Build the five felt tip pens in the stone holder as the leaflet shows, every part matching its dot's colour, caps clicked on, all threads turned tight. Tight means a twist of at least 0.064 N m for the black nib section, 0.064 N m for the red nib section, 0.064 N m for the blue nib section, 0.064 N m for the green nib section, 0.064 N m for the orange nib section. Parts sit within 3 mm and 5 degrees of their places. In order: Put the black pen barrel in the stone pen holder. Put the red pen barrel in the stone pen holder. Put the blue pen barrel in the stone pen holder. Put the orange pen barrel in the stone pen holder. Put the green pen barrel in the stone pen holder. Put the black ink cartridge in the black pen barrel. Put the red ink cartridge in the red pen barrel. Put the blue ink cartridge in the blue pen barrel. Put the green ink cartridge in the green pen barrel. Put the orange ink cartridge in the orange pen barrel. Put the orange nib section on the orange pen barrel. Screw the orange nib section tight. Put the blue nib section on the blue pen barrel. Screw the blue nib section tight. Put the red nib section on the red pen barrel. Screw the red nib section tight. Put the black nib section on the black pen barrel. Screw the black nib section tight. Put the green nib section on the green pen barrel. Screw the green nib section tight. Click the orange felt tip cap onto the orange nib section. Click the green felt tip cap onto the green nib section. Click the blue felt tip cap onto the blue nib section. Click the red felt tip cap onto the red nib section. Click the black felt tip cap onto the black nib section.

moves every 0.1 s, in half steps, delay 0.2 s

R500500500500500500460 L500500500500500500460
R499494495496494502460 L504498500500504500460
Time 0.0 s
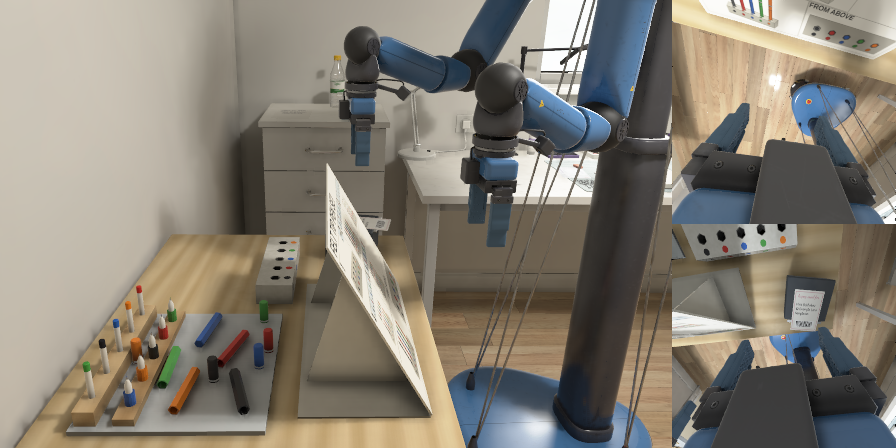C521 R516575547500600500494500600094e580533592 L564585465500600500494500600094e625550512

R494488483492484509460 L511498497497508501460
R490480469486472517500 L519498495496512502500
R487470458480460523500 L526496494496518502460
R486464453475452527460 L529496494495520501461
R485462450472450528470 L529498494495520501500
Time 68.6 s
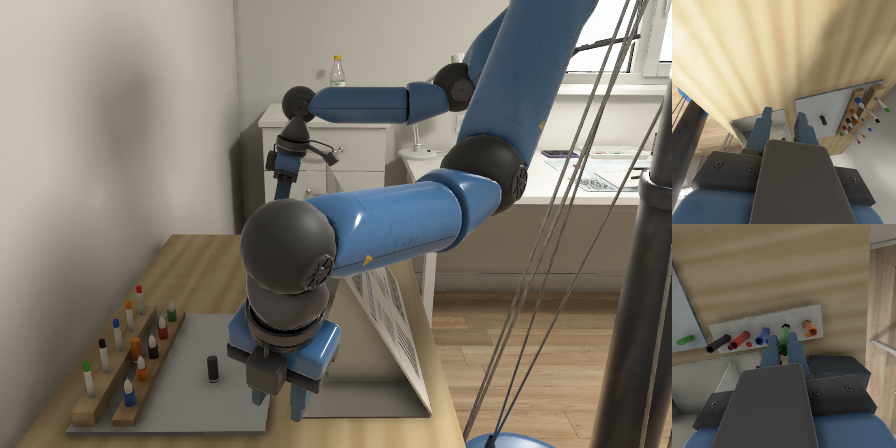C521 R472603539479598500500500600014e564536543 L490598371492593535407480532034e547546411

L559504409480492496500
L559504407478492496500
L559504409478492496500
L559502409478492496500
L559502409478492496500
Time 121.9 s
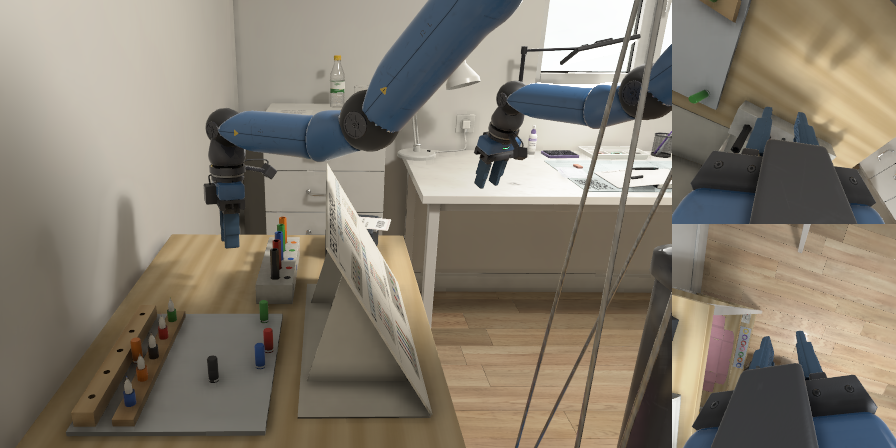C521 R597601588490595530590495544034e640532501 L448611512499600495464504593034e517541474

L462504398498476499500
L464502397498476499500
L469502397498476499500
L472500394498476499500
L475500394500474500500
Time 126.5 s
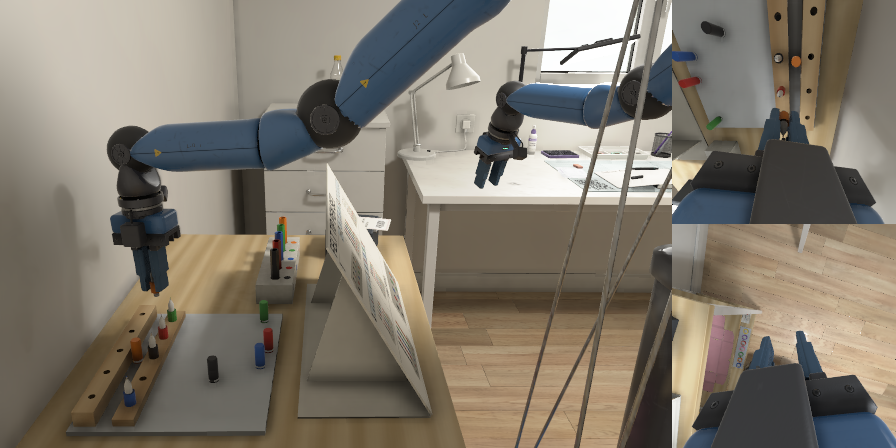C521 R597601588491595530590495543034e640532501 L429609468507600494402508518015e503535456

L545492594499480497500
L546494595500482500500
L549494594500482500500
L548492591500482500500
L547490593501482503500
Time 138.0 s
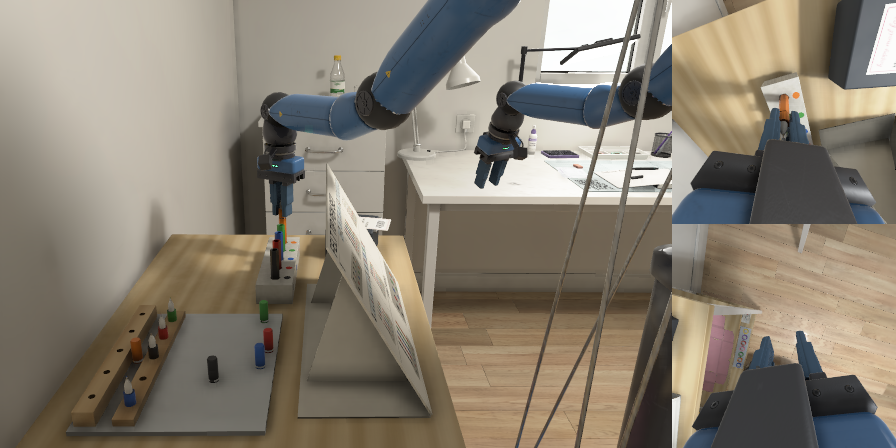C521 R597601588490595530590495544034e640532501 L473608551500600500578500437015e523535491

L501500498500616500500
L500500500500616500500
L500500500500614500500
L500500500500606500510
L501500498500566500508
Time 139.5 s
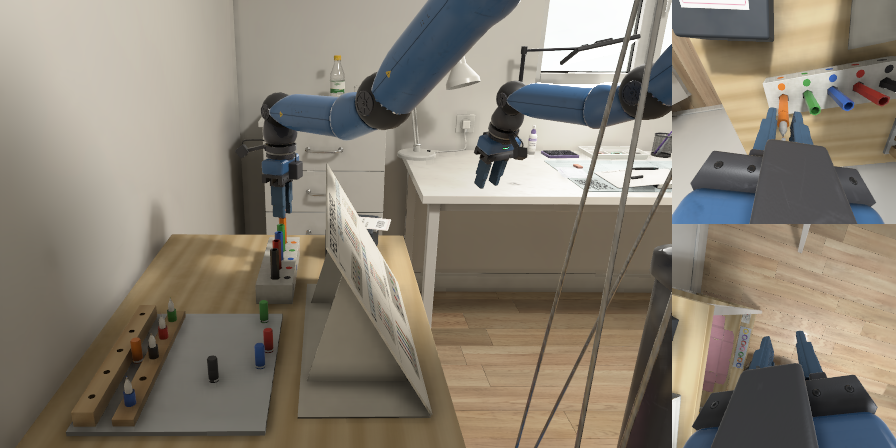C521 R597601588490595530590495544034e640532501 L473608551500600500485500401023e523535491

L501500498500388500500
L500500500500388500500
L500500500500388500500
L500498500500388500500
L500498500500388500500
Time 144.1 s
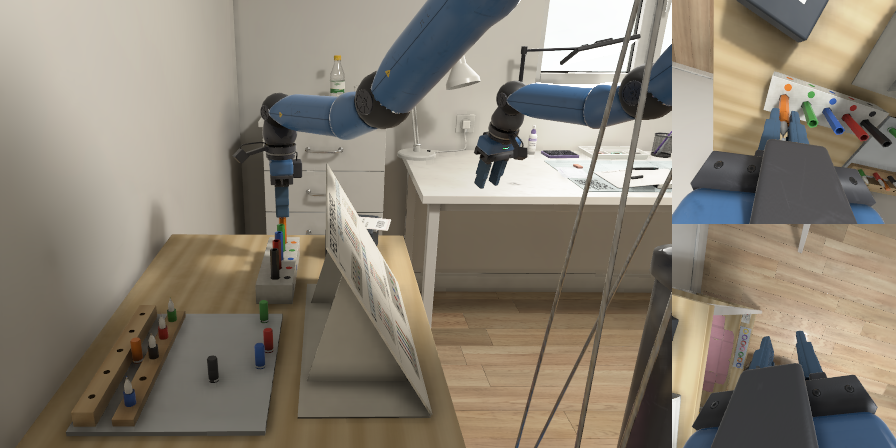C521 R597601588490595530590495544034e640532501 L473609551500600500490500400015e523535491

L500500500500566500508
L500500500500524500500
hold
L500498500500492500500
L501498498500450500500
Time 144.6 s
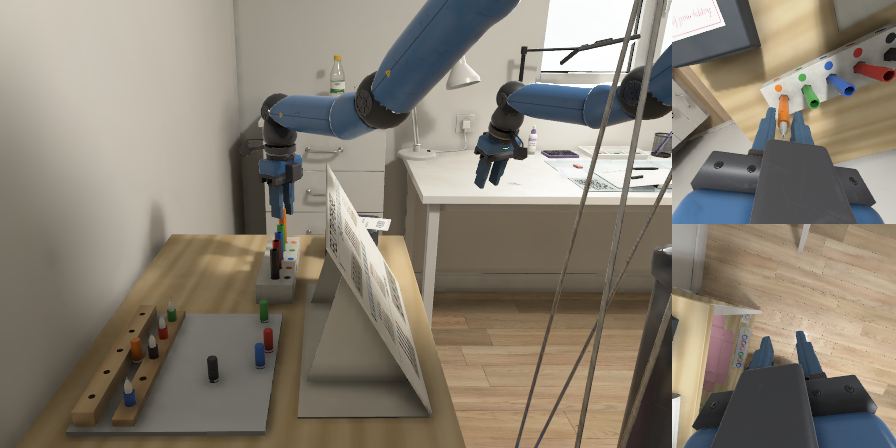C521 R597601588490595530590495544034e640532501 L473609551500600500442500418023e523535491

L501498498500408500500
L500500500500390500500
L500498500500388500500
L500498500500388500500
L500500500500386500500
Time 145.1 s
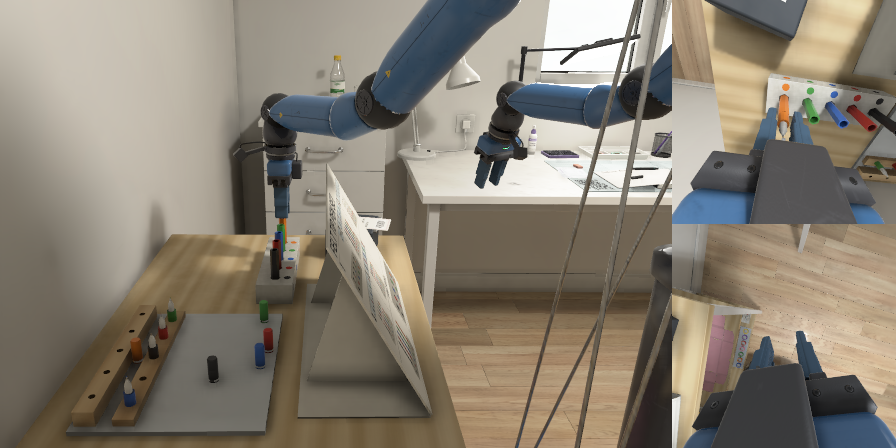C521 R597601588490595530590495544034e640532501 L473609551500600500508500400023e523535491

L500500500500386500500
L500498500498388499500
L501498498498386499500
L500500500499386502500
L500500500499388502500
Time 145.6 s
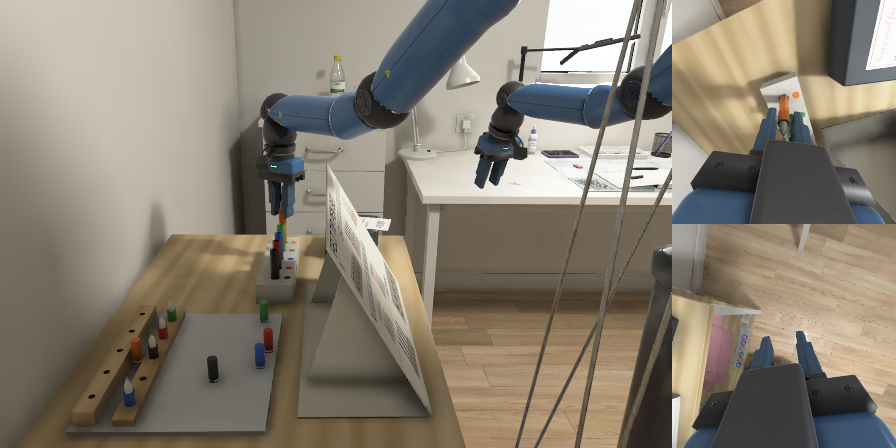C521 R597601588490595530590495544034e640532501 L473608551500600500592500460023e523535491

L501500498500388500500
L501500498500386500500
L500500500500386500500
L500498500500388500500
L500498500500388500500
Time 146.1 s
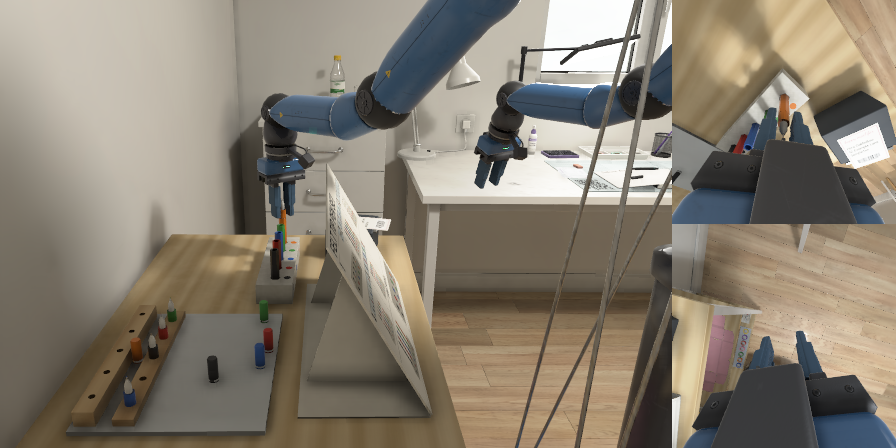C521 R597601588490595530590495544034e640532501 L473609551500600500571500571023e523535491

L500500500500386500500
L500500500500386500500
L501498498500388500500
L501498498500392500485
L500500500500424500500
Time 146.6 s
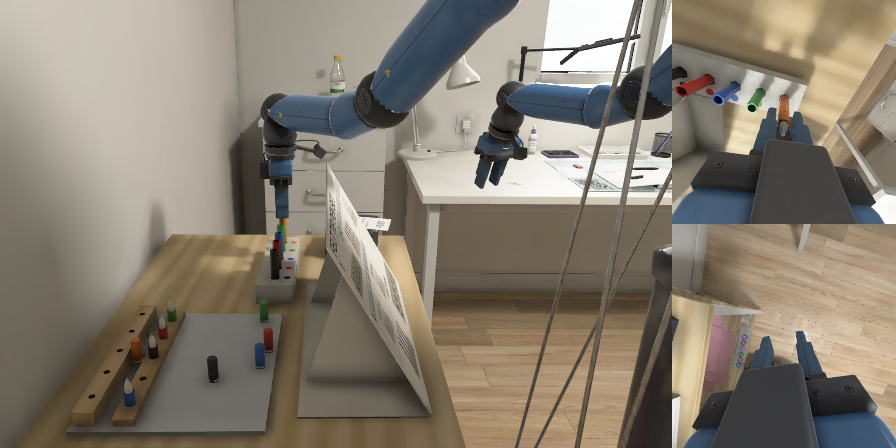C521 R597601588490595530590495544034e640532501 L473609551500600500471500596023e523535491

L500500500500460500500
L500498500500482500500
hold
hold
hold
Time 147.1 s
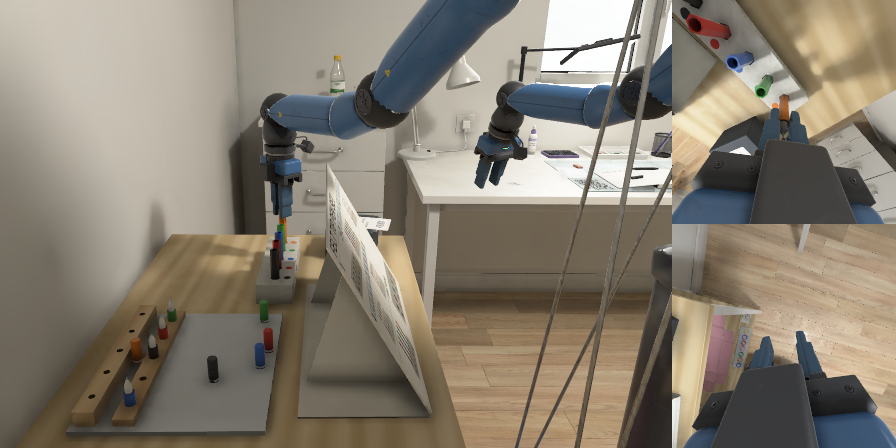C521 R597601588490595530590495544034e640532501 L473609551501600500436500577015e523535491

hold
L500500500500546500500
L500500500500590500500
L501500498502604501500
L501500498502604501500
L500500500500604500500
L500500500500606500500
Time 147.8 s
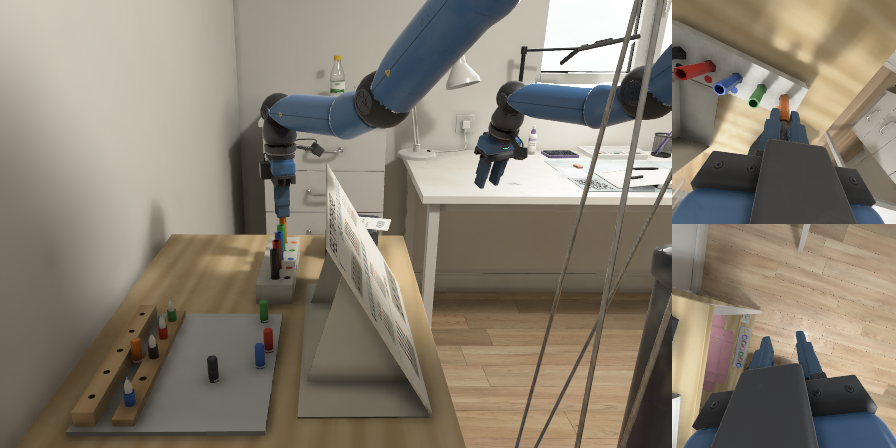C521 R597601588490595530590495544034e640532501 L473609551500600500495500600015e523535490

L500500500500606500500
L500500500500606500500
L500500500500606500500
L500500500500604500500
L501500498500604500500
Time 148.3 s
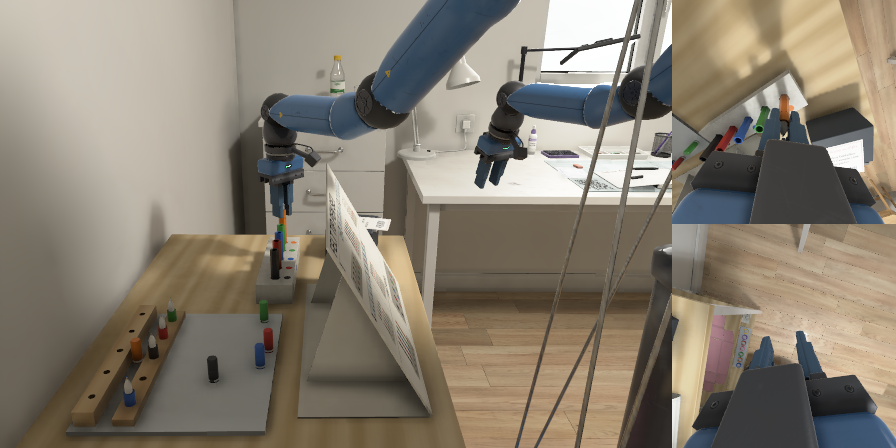C521 R597601588490595530590495544034e640532501 L473609551500600500576500565015e523535491

L501500498500606500500
L500500500501606498500
L500500500499604497500
L503500499500606500500
L503500499500606500500
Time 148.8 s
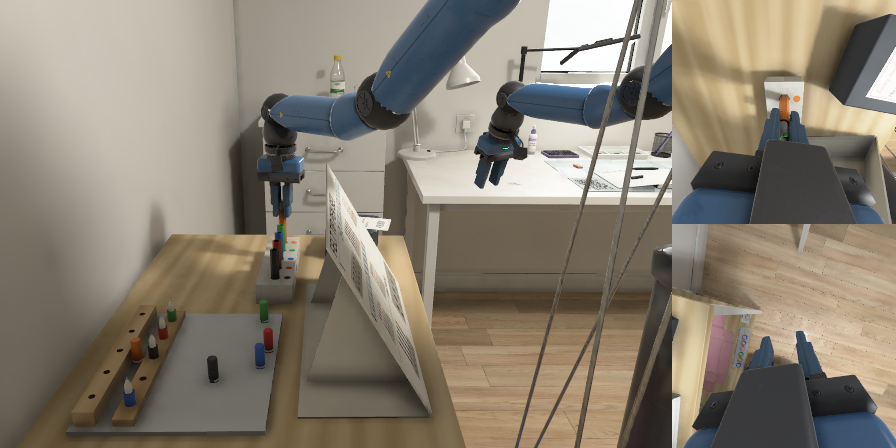C521 R597601588490595530590495544034e640532501 L473609551500600500592500461015e523535491

L501500498500606500500
L501500498500606500500
L501500498500604500500
L500500500498604499500
L500500500498606499500
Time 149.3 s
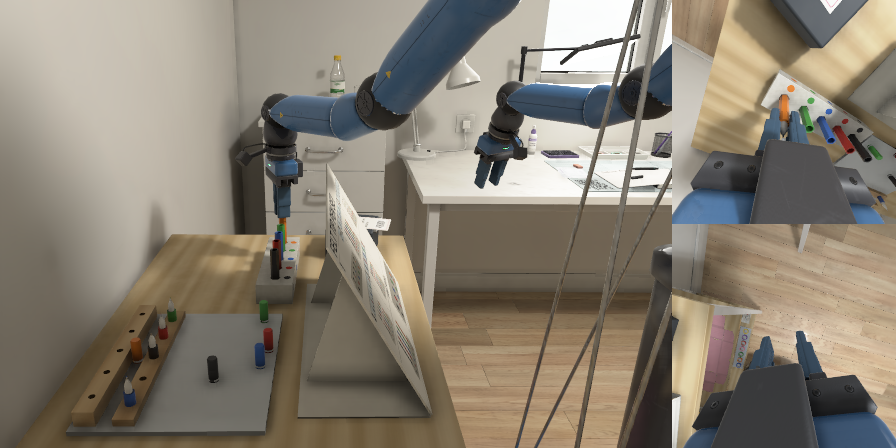C521 R597601588490595530590495544034e640532501 L473609551499600500516501401015e524536490

L500500500500600500500
L500500500500562500500
hold
hold
hold
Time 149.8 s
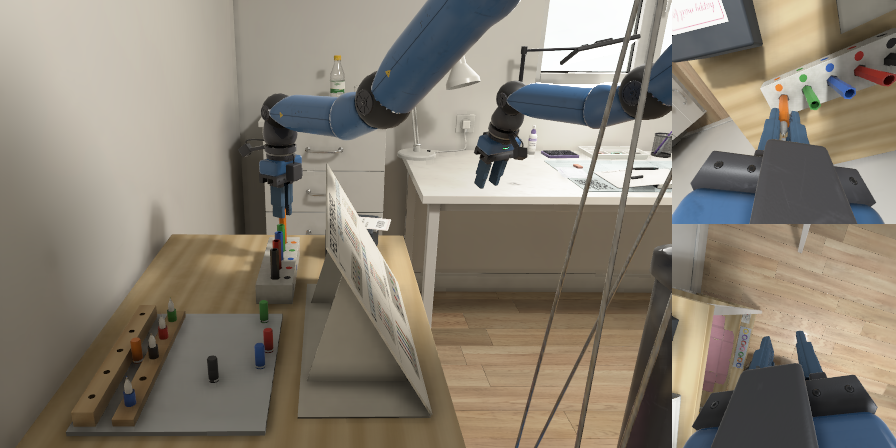C521 R597601588490595530590495544034e640532501 L473609551500600500444500417015e523535491

L501500498500502500511
hold
hold
hold
L500498500
hold
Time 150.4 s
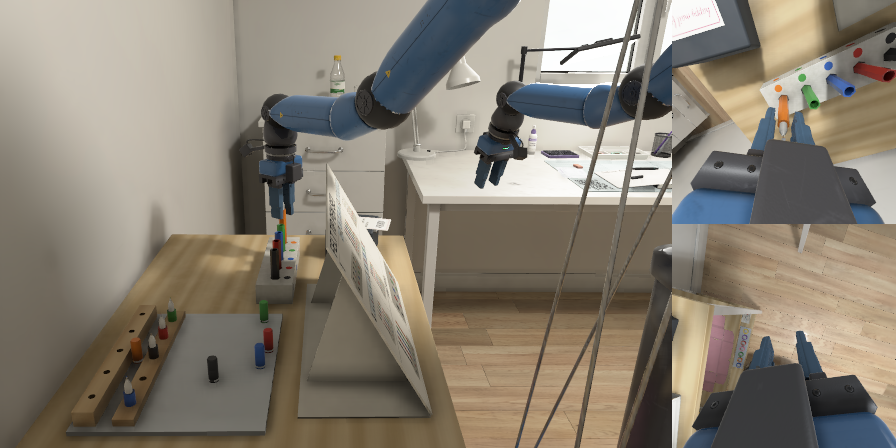C521 R597601588490595530590495544034e640532501 L473609551500600500442500418026e523535491

hold
hold
L500500500500454500497
L500500500500410500500
L500498500500396500500
L500498500500396500500
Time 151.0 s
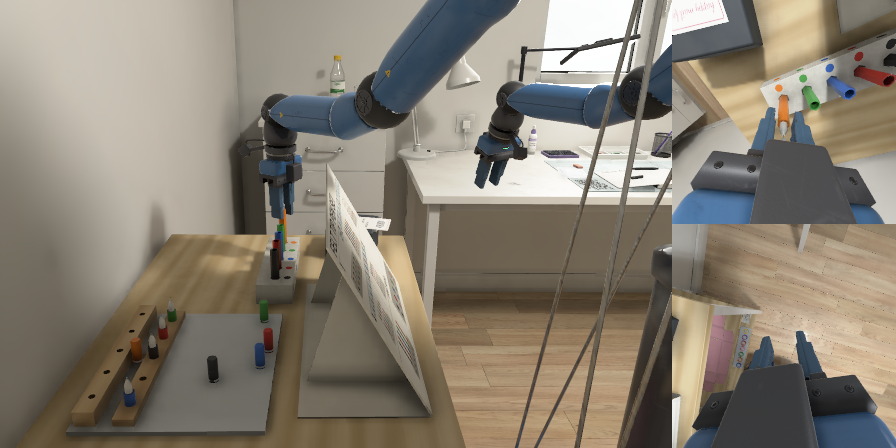C521 R597601588490595530590495544034e640532501 L473609551500600500463500407026e523535491

L500498500500396500500
L501500498500400500485
L501500498500428500500
L501500498500460500500
L500500500500482500500
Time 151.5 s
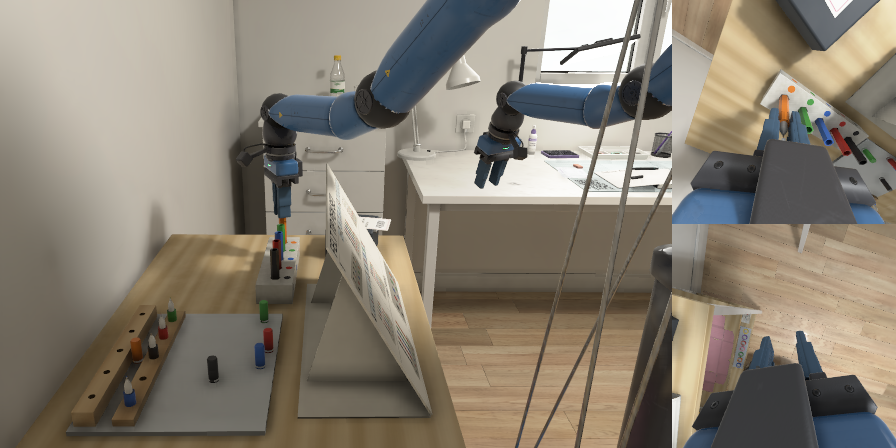C521 R597601588490595530590495544034e640532501 L473609551500600500549500413015e523535491

hold
hold
L501500498500548500500
L501500498500598500500
L500500500500612500500
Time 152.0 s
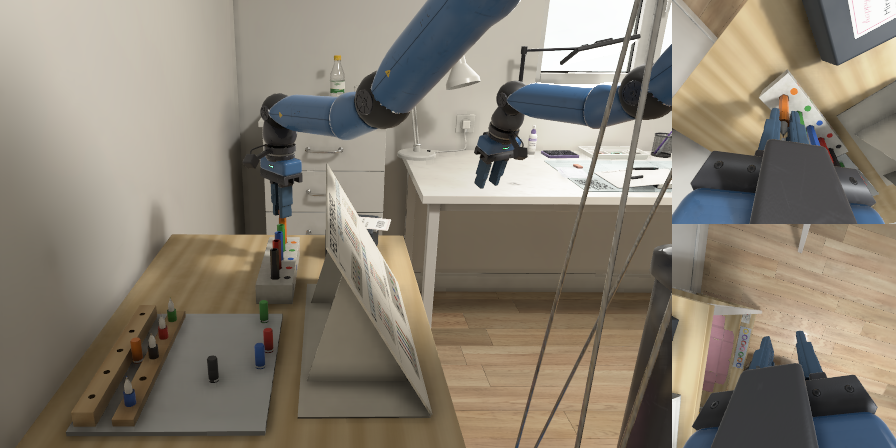C521 R597601588490595530590495544034e640532501 L473609551500600500560500420015e523535491

L500500500500612500500
L501500498500616500500
L501500498500608500500
L501500498500566500500
L500500500500524500500
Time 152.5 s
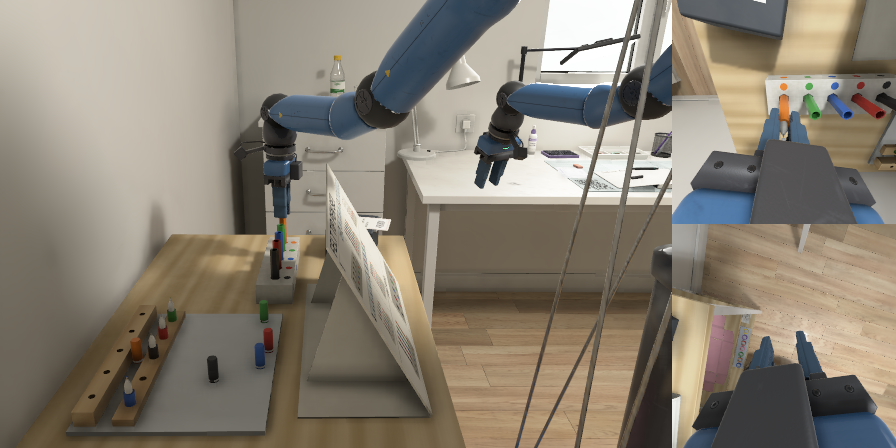C521 R597601588490595530590495544034e640532501 L473609551500600500469500405016e523535491

L500500500
hold
L500500500500502500511
hold
L500500500500500500500
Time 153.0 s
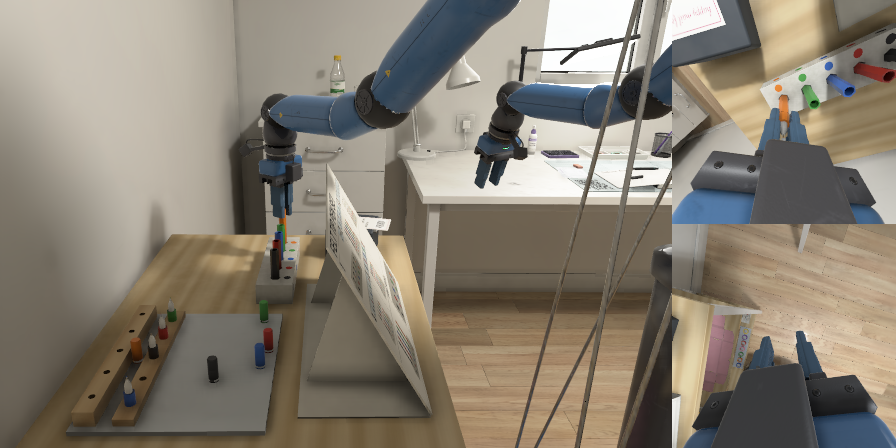C521 R597601588490595530590495544034e640532501 L473609551500600500443500418015e523535491

hold
hold
hold
L501498498500454500497
L501498498500406500500
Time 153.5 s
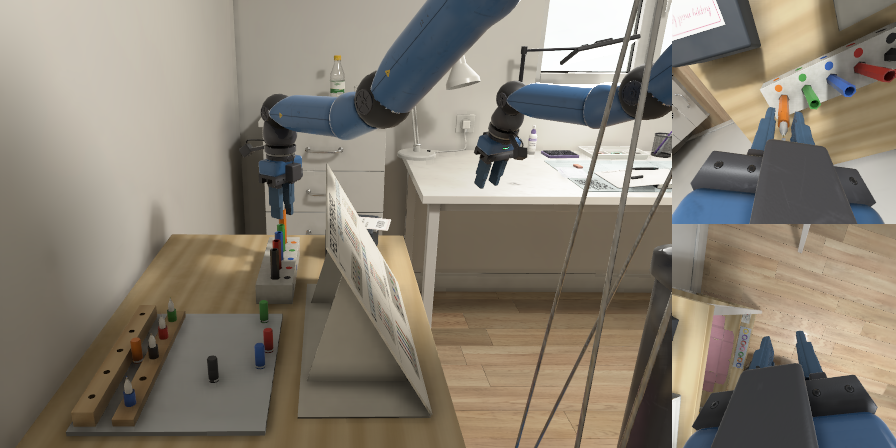C521 R597601588490595530590495544034e640532501 L473609551500600500443500418026e523535491

L500500500500392500500
L500500500500390500500
L500500500500388500500
L500500500500390500500
L500498500500390500500
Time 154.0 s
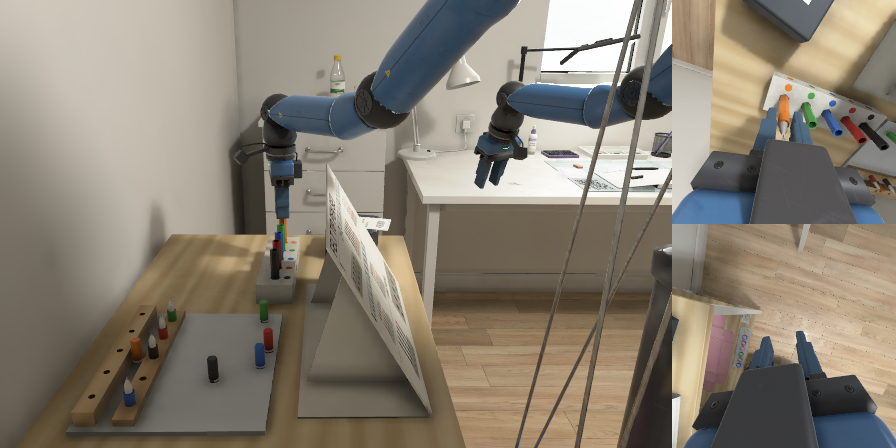C521 R597601588490595530590495544034e640532501 L473609551500600500537500407023e523535491

L501498498500390500500
L501500498498390499500
L500500500498390499500
L500498500499390502500
L500500500499390502500
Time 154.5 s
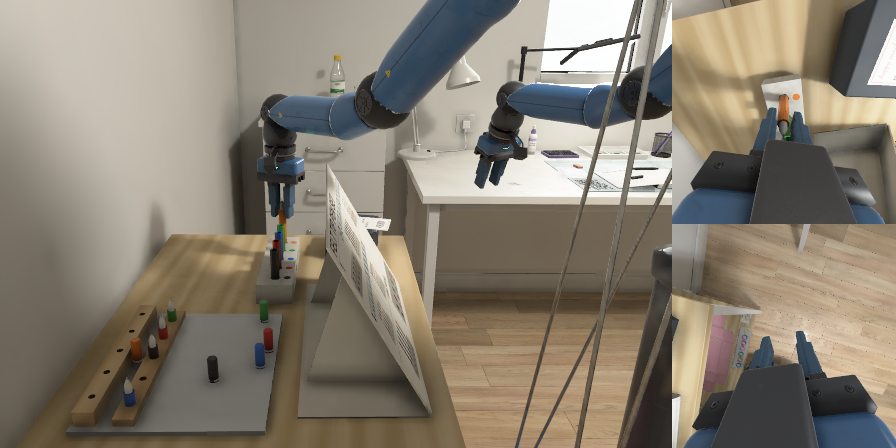C521 R597601588490595530590495544034e640532501 L473609551500600500599500486023e523535491

L500500500500390500500
L500498500500390500500
L501498498500390500500
L501498498500396500485
L501500498500424500500
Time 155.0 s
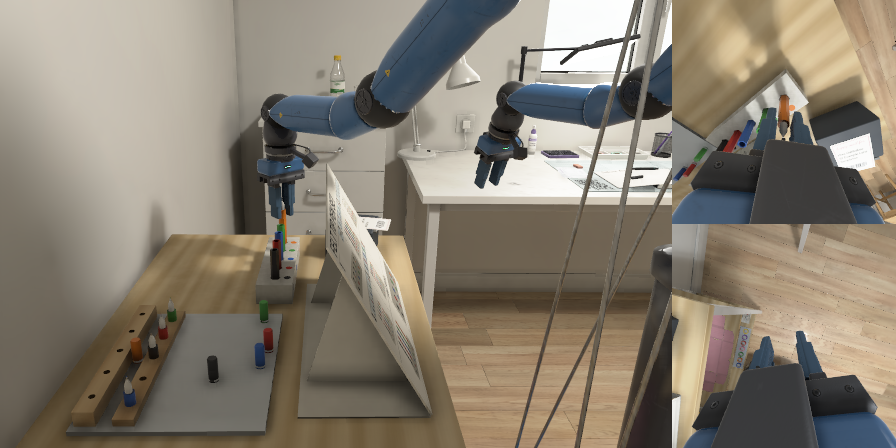C521 R597601588490595530590495544034e640532501 L473609551500600500569500573023e523535491

L500500500500458500500
L500500500500484500500
hold
hold
L500498500500500500500
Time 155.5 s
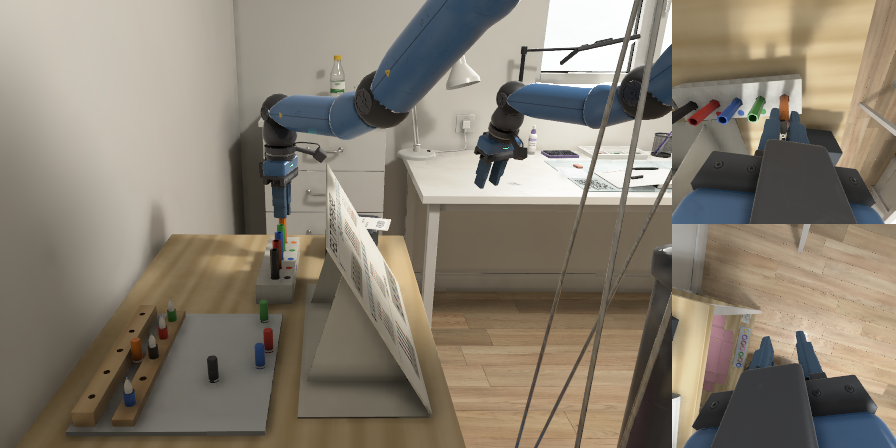C521 R597601588490595530590495544034e640532501 L473609551500600500526500597015e523535491

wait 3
L500500500502548501500
L501500498502596501500
L500500500500612500500
L501500498498616499500
L501500498500616500500
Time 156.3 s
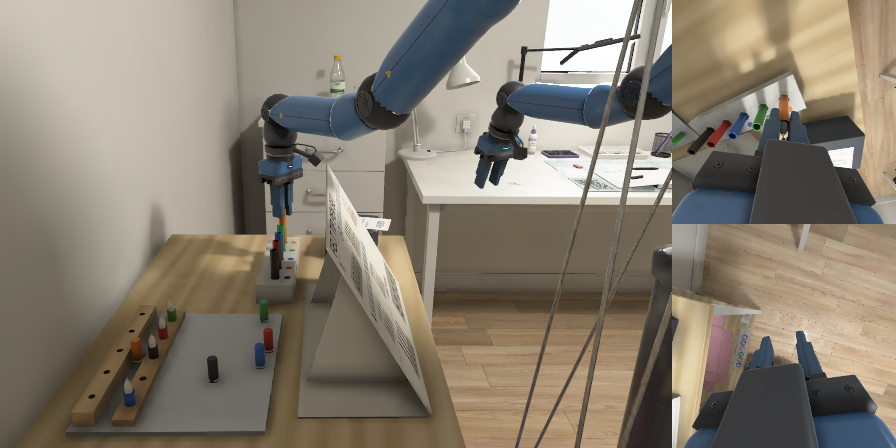C521 R597601588490595530590495544034e640532501 L473609551500600500574500567015e523535491

L500500500500614500500
L500500500500614500500
L500500500500616500500
L501500498500616500500
L500500500500616500500
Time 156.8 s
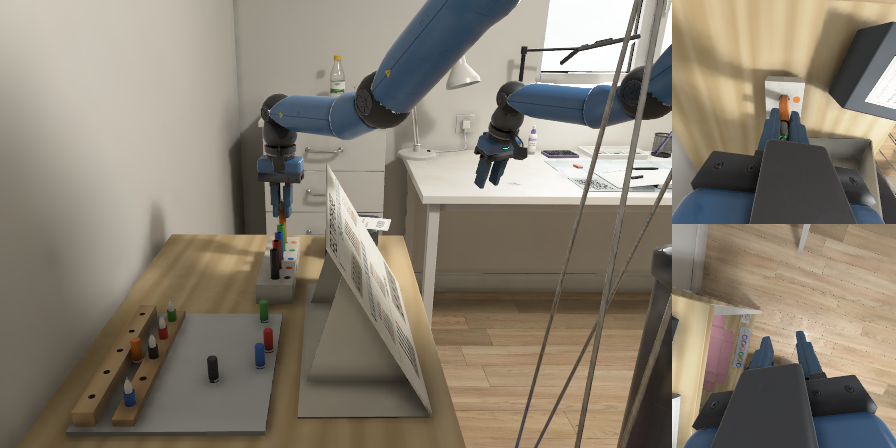C521 R597601588490595530590495544034e640532501 L473609551500600500594500465016e523535491

L502500501500614500500
L502500501500614500500
L501500498500616500500
L499500497500616500500
L498500499500614500500
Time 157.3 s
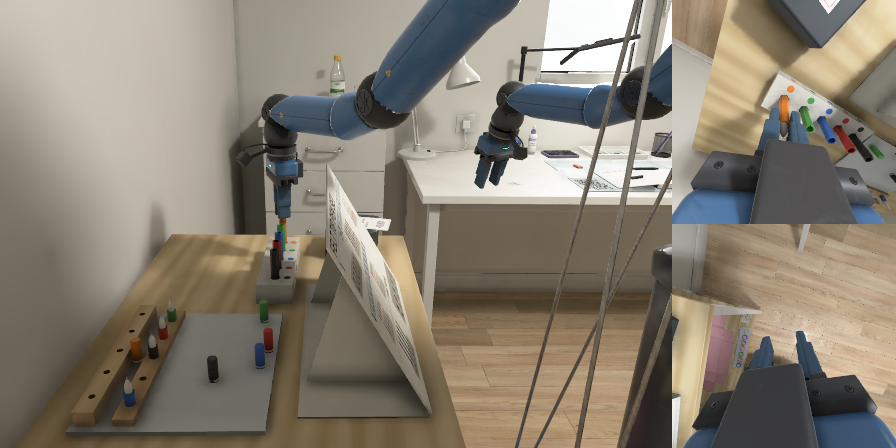C521 R597601588490595530590495544034e640532501 L473609551500600500523500403015e523535491

L500500500500608500500
L501500498500568500500
hold
hold
L500500500
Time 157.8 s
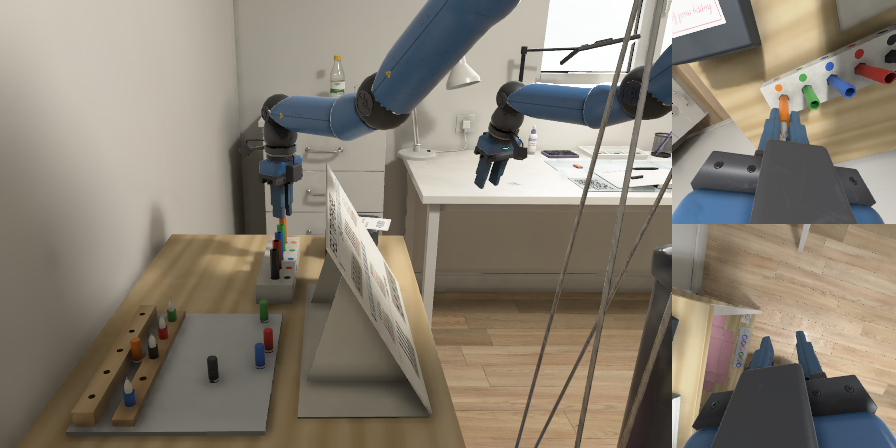C521 R597601588490595530590495544034e640532501 L473609551500600500443500418015e524535491

L500500500498502499500
hold
hold
L500500500500500500511
hold
hold
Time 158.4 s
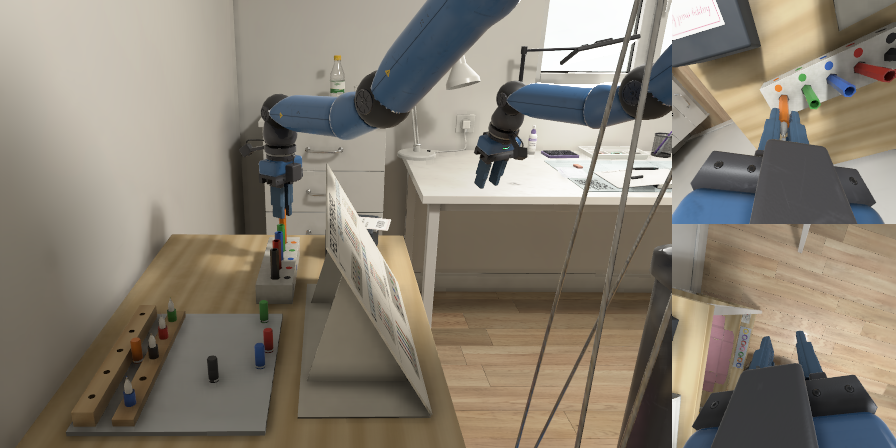C521 R597601588490595530590495544034e640532501 L473609551500600500443500418015e523535491

hold
L500498500
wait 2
L501482498500500500508
L501464498
L500454500
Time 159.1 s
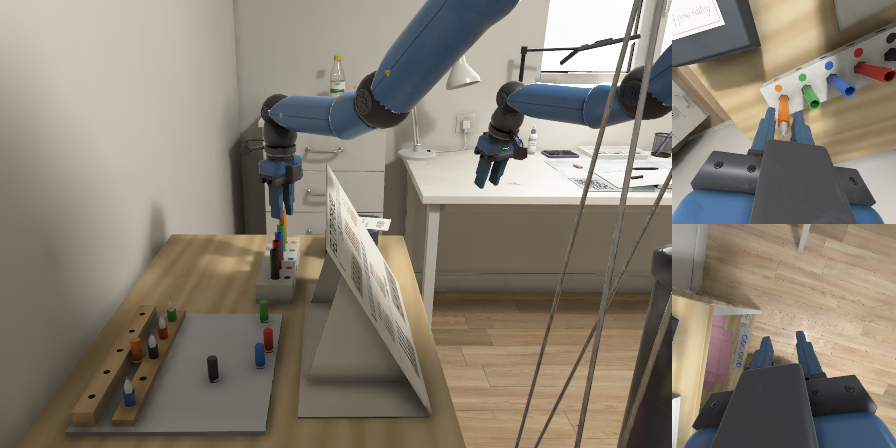C521 R597601588490595530590495544034e640532501 L473609551500600500443500418026e523535491

L500454500
L497460496500496500500
L495468488499490497500
L487480473496478496500
L479492458494462495500
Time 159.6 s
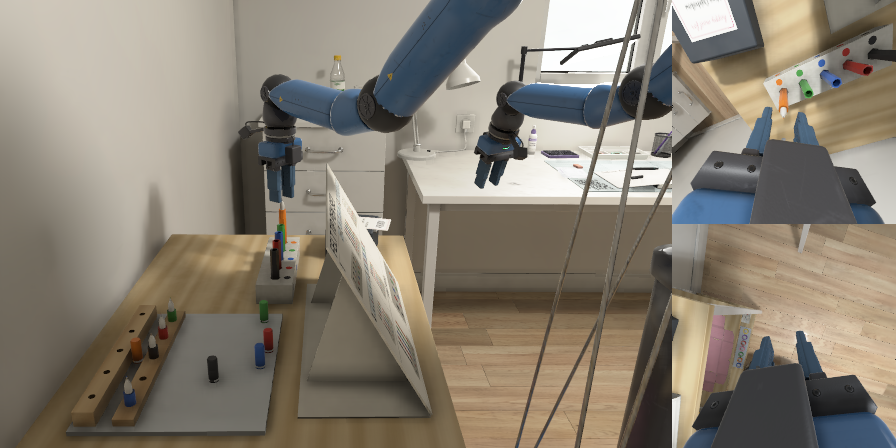C521 R597601588490595530590495544034e640532501 L473598551500600500444500417034e524537489

L471502443494450495500
L469508433492444494500
L468512430489440495500
L468512430489440495500
L468512430491440496500
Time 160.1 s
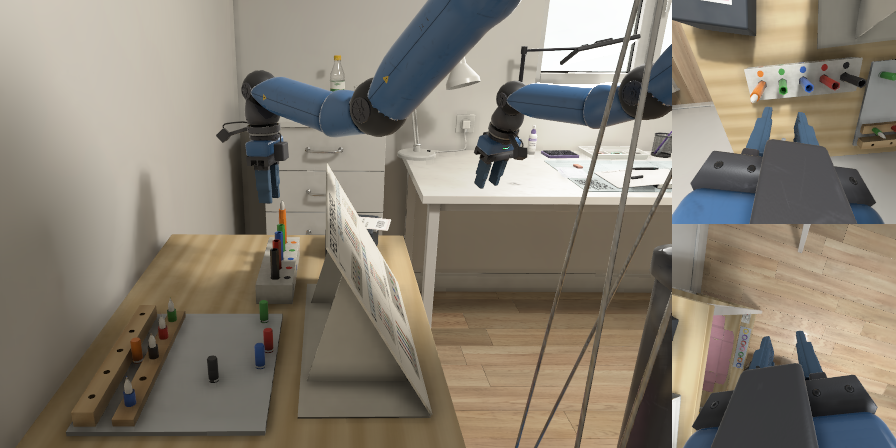C521 R597601588490595530590495544034e640532501 L466597536506600495484496401034e519537483

L469514428490438497500
L471514425489440499500
L469514424491440500500
L469514424493440501500
L470514422493440501500
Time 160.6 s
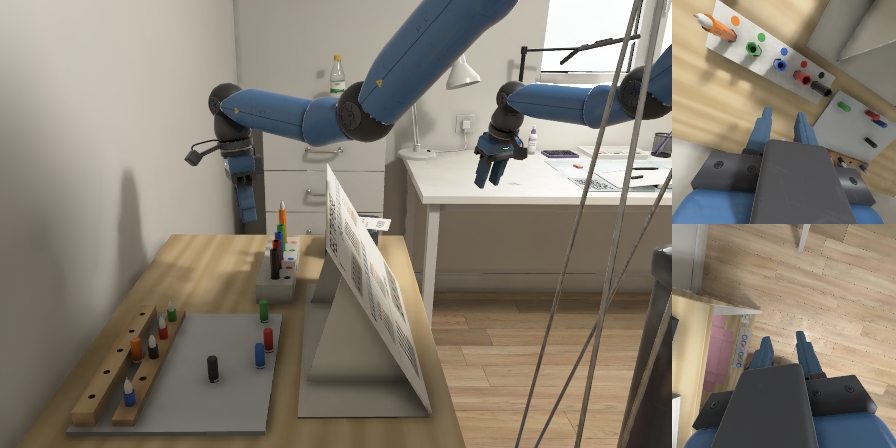C521 R597601588490595530590495544034e640532501 L458600518513599492536488408034e515538477

L471514420491440500500
L470514418490440502500
L470514418492440503500
L472512417492440503500
L474512418492440503500
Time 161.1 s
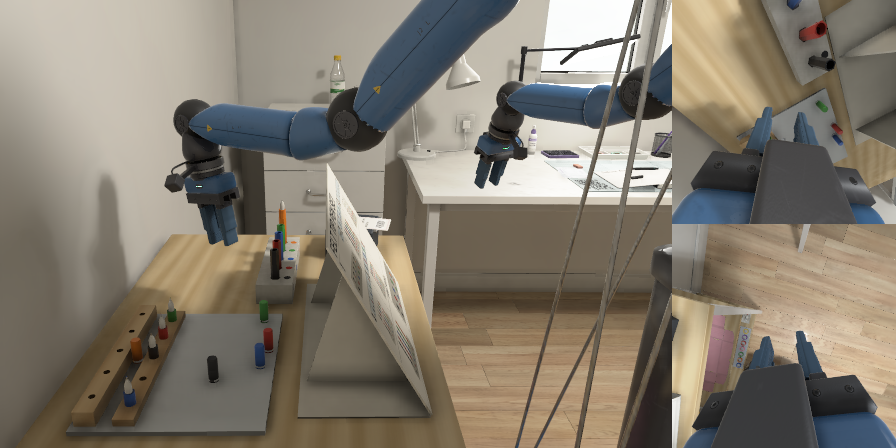C521 R597601588490595530590495544034e640532501 L449604497517598493581482444034e511540467

L477512417492440503500
L478512415492440503500
L479510416493440505500
L479510416493440505500
L481510417494438504500
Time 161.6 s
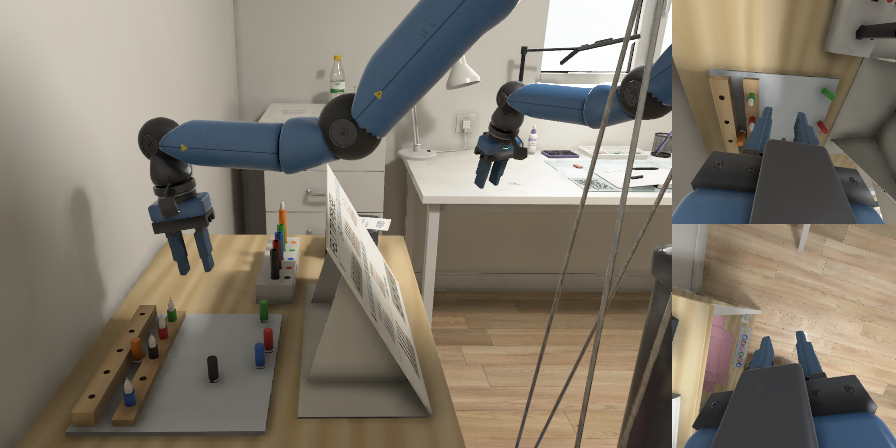C521 R597601588490595530590495544034e640532501 L441609471517598497598483506034e508541454

L483506418494440504500
L485506419493440505500
L484506420492440507500
L486504421492440507500
L488502422494440508500
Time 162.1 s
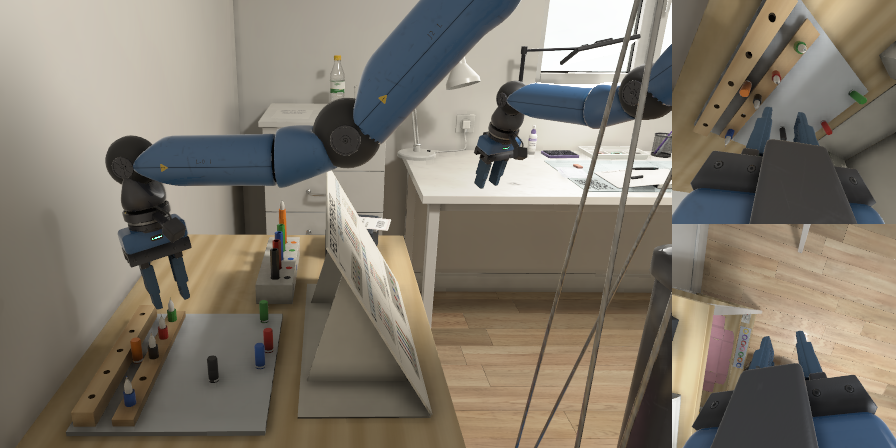C521 R597601588490595530590495544034e640532501 L436611448513599500579489561034e507540444

L487502424496440509500
L487502424496440509500
L488504427496440507500
L489508432496444507500
L492512440496452509500
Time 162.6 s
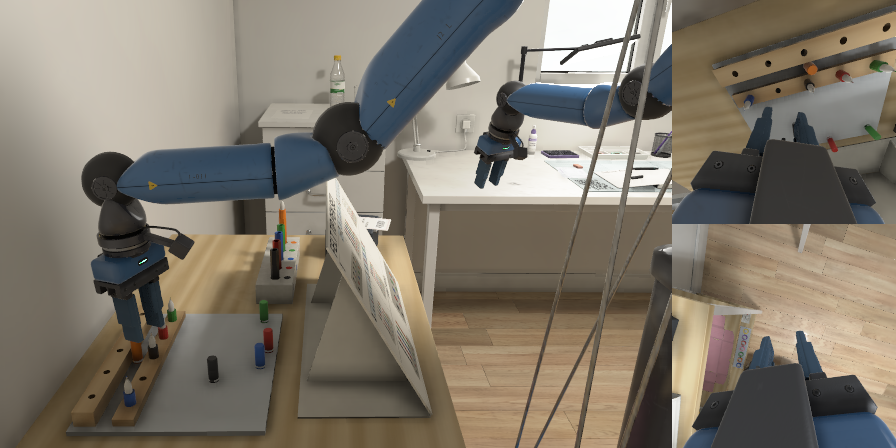C521 R597601588490595530590495544034e640532501 L432612427505600501532497595034e507540435

L494516459496466507500
L498518477498482504500
L498510490499492502500
hold
hold
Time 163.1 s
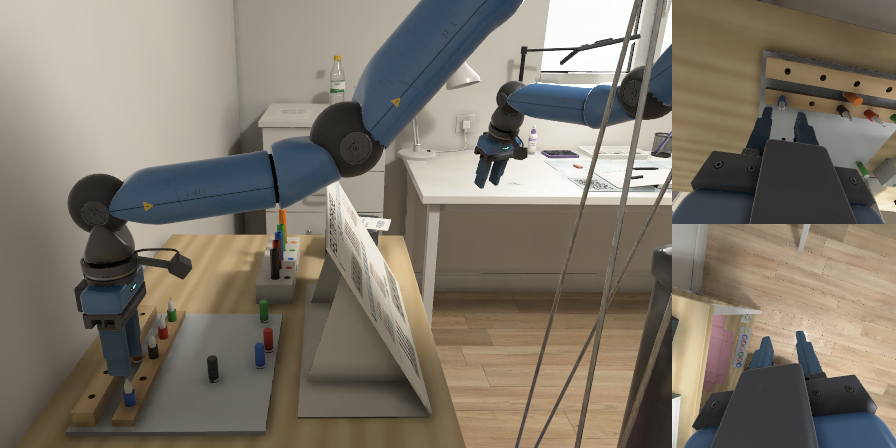C521 R597601588490595530590495544034e640532501 L430616415500600500500500600034e507539431

hold
L502518501
L502534501
L500542500
L498544499
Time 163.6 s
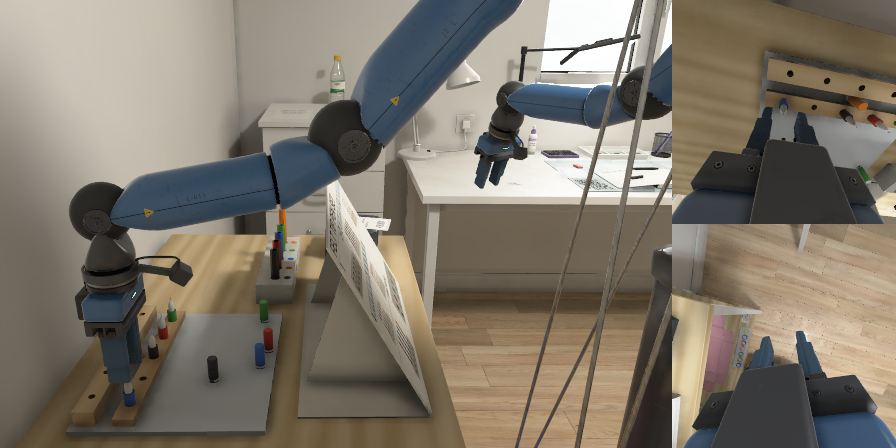C521 R597601588490595530590495544034e640532501 L430620415500600500499500600034e505538430

L501540498
L501532498
L500518500
hold
hold
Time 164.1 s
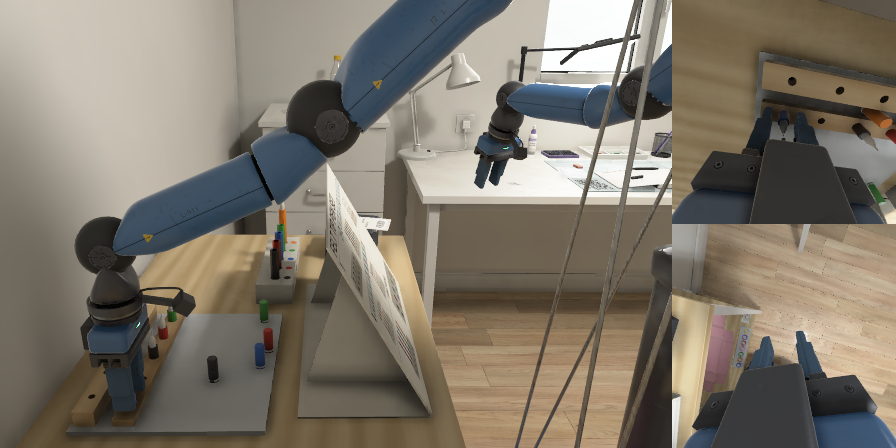C521 R597601588490595530590495544034e640532501 L430629415500600500499500600034e499532429

L500498500500500500466
hold
hold
hold
hold
hold
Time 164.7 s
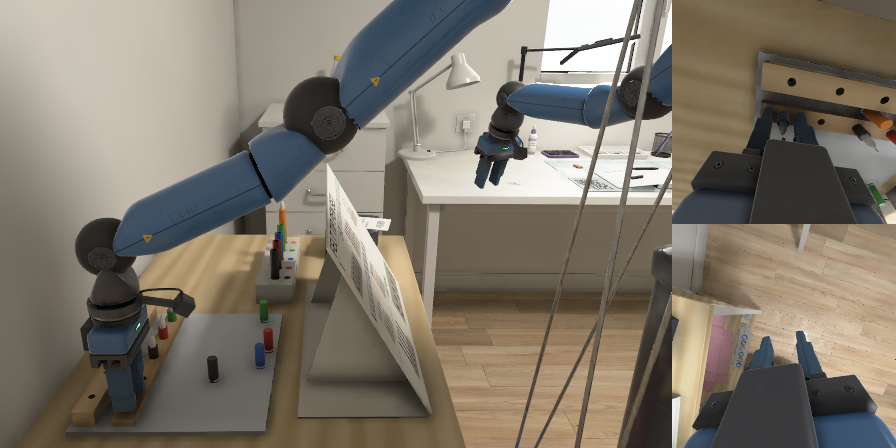C521 R597601588490595530590495544034e640532501 L430629415500600500499500600019e498531429

L500496500
L500482500
L503468504501502498500
L507462521500506496500
L510462543497508492500
